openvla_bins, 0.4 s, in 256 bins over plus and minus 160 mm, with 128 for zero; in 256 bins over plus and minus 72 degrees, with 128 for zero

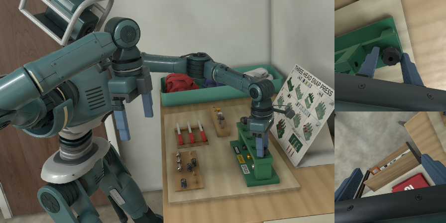R -69 26 800, 12 91 39, 38 -40 83, 110. L 316 126 1147, 12 92 39, -50 39 -77, 41. Base. Camera 735, -12 -91 -39

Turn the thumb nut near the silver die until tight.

128 128 128 128 128 128 255 128 128 128 118 51 96 95 128 128 128
